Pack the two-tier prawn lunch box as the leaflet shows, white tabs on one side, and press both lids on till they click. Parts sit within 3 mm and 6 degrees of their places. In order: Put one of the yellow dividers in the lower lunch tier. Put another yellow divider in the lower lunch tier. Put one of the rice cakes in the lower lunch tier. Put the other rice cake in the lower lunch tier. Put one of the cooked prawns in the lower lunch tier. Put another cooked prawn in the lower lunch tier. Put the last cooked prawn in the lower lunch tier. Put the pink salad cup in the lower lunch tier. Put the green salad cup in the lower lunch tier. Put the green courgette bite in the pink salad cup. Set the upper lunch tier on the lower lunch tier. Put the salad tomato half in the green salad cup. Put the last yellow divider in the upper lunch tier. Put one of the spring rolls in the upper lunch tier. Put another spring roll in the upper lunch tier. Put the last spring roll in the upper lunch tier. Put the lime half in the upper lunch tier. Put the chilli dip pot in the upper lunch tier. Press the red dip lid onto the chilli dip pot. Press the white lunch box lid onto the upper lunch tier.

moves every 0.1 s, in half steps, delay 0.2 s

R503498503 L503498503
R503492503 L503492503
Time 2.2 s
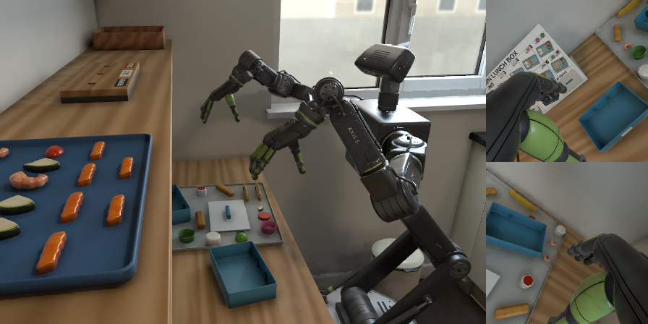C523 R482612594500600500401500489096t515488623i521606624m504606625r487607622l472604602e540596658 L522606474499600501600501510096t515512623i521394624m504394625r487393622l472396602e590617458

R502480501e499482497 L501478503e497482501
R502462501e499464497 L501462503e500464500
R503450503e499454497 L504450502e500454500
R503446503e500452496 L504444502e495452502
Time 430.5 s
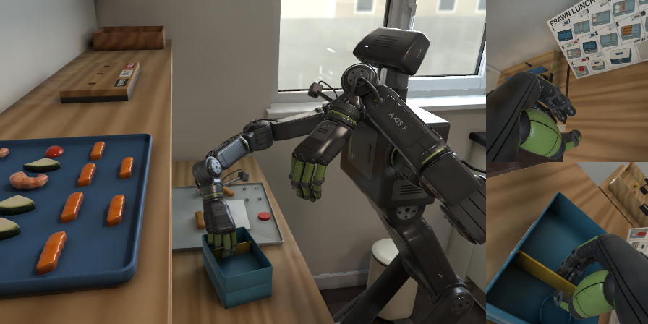C523 R491669480500600497538497407014t515532625i524561625m506561625r490540562l479539556e514617568 L533594428500600500581500558018t515470625i521437625m505437625r488437622l473434609e598586393

Rr500500502l500500502
Rr500500502l500500502
R504482502r500500502
R504458502l501500502
R501442503
R501436503
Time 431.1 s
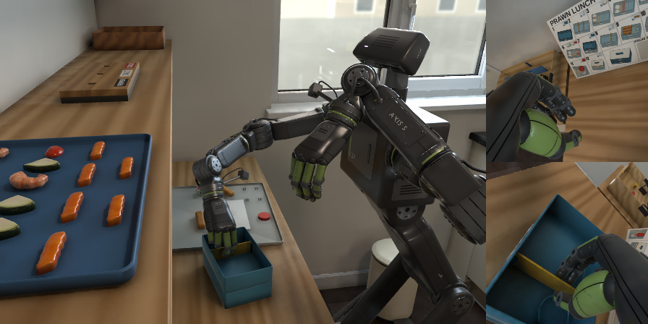C523 R491665480500600497538497407014t515532625i524561625m506561625r490540566l479539559e514615569 L533594428500600500581500558018t515470625i521437625m505437625r488437622l473434609e598586393

R504450502498498499500
R502474501
R502494501500500500500
hold
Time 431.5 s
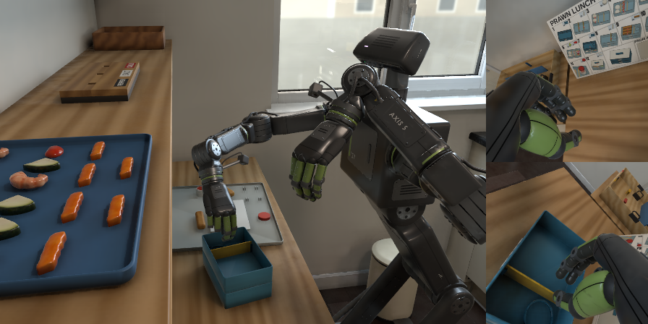C523 R491655480500600497538497408014t515532625i524561625m506561625r490540566l479539560e513611569 L534594428500600500581500558018t515470625i521437625m505437625r488437622l473434609e598586393

R503498504
hold
Rt500499500i500503501m500499500
Rt499490502i499514503m500494496
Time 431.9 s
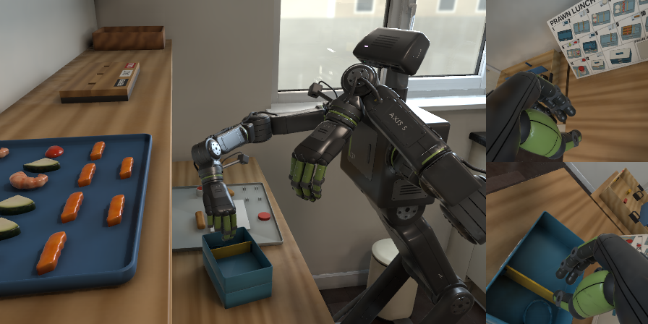C523 R491655480500600497538497408014t515532625i524561625m506561625r490540566l479539560e513611569 L533595428500600500581500558018t515470625i521437625m505437625r488437622l473434609e598586393

Rt499474502i498529502m499482476
Rt500463500i496536499m500482460
Rt501466497i493530496m500491459
Rt501479496m501499477
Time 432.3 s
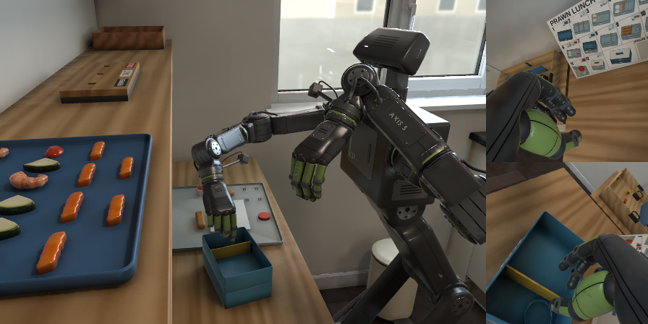C523 R491655480500600497538497408043t514509627i522589628m505543601r490540566l479539560e513611569 L533594428500600500581500558018t515470625i521437625m505437625r488437622l473434609e598586393

Ri495506498
Rm500501496
hold
R497494514i500501500
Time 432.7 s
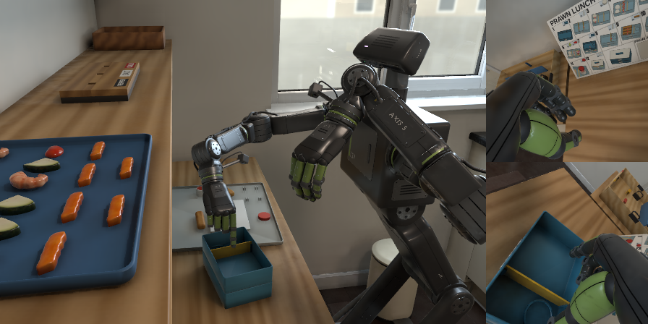C523 R491655480500600497538497408070t515488623i516605624m506543578r490540566l479539560e513611569 L533594428500600500581500558018t515470625i521437625m505437625r488437622l473434609e598586393

R487486534499502502500
R475486559498506504500e494488549
R465494583499508506500
R460500597498508508500
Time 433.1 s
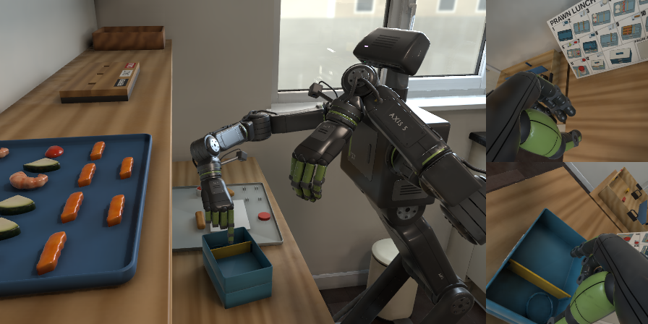C523 R488654485499600496537497407072t515488623i515605624m506544575r490540566l479539560e513611572 L533595427500600500581500558018t515470625i521437625m505437625r488437622l473434609e598586393

R459502598499508506500
R457500597499508506500
R458500596499508506500e510498562
R458502596501510507500
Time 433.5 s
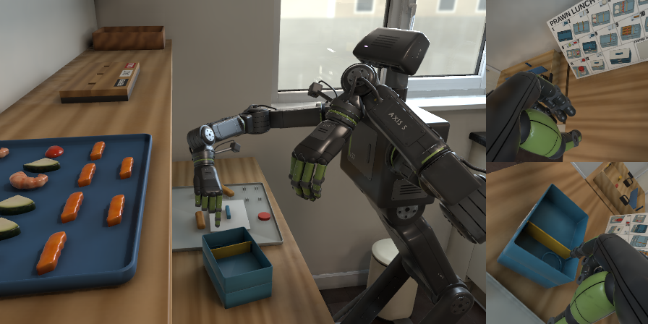C523 R479654505494600496531498405072t515488623i515605624m506544575r490540566l479539560e513611589 L533594428500600500582500558018t515470625i521437625m505437625r488437622l473434609e598586393

R458502596501510507500
R459502598499508506500
R457502597499508506500
R461512590501508507500e514502537
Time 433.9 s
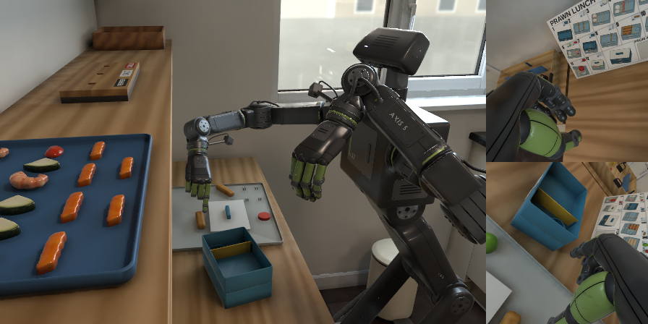C523 R468655528488599496524499403072t515488623i515605624m506544575r490540566l479539560e518611606 L533594428500600500581500558018t515470625i521437625m505437625r488437622l473434609e598586393

R467532580502506505500e513506527
R477550556500504504500
R490560524
R499550506
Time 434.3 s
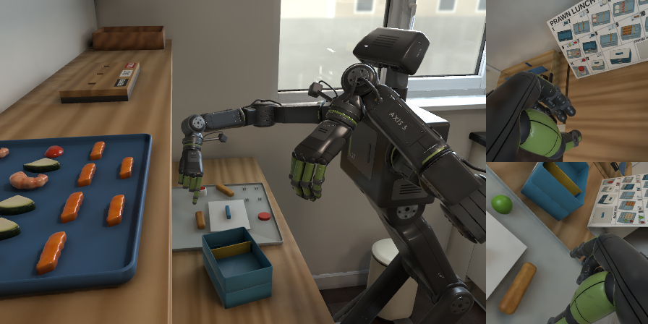C523 R460662545483599496519499402072t515488623i515604624m506544575r490540566l479539560e521614613 L533594428500600500581500558018t515470625i521437625m505437625r488437622l473434609e598586393

R503522499
hold
hold
hold
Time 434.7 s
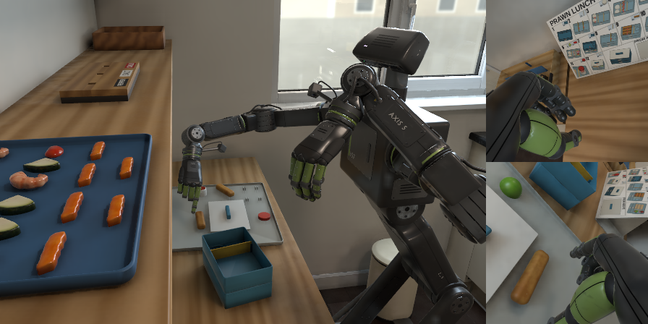C523 R460669545483598496519500402072t515488623i515604624m506544575r490540566l479539560e522617612 L533594428500600500581500558018t515470625i521437625m505437625r488437622l473434609e598586393

R520518497
R536538492
R536548492502498501500
R523548494
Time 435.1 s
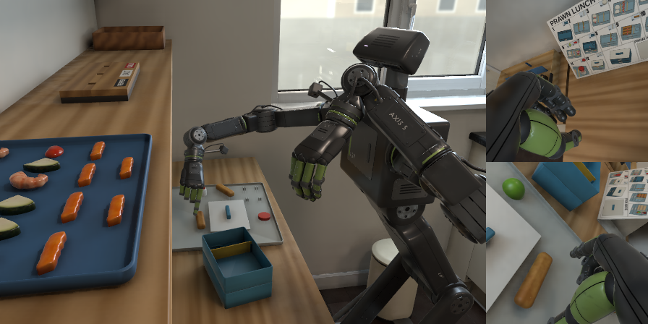C523 R463673544483598496519500402072t515488623i515604624m506544575r490540566l479539560e523619614 L533594428500600500581500558018t515470625i521437625m505437625r488437622l473434609e598586393

R512540499
R504528500e500508496
R502514501
hold
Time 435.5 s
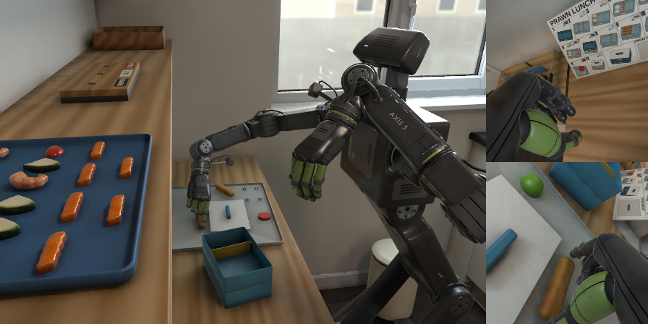C523 R466682544483598497520501402072t515488623i515604624m506544575r490540566l479539560e524623614 L533594428500600500581500558018t515470625i521437625m505437625r488437622l473434609e598586393

hold
Rt500505501i500495501
hold
Rt500507501i500495501
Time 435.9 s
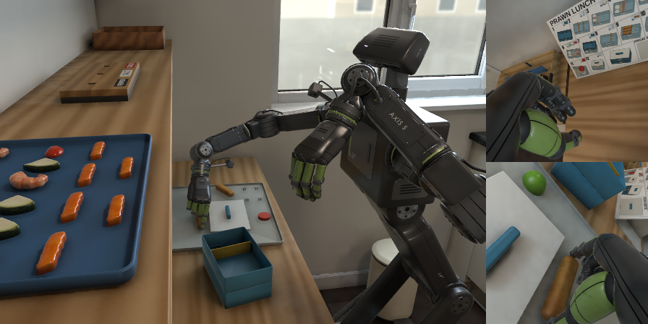C523 R466682543483598497520500402070t515489623i515603625m506544575r490540566l479539560e524623614 L533594428500600500581500558018t515470625i521437625m505437625r488437622l473434609e598586393

Ri500501500
Rt500507502i500501500m501500498r500500498l500500498
Rm501500497
Ri500496501m500500497r500500497l500500497
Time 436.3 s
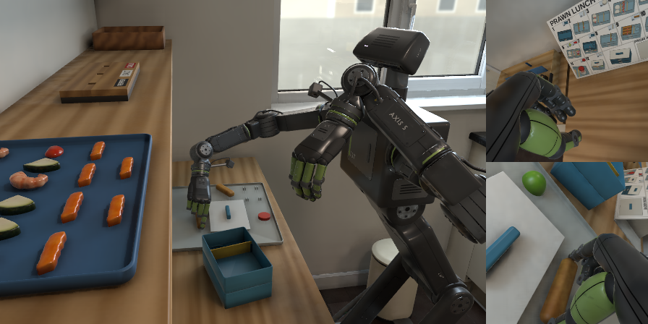C523 R466682544483598497520500402064t515493624i515600626m506544574r490540566l479539559e524623614 L533594428500600500581500558018t515470625i521437625m505437625r488437622l473434609e598586393

Rm500500497r500501498
hold
hold
hold
hold
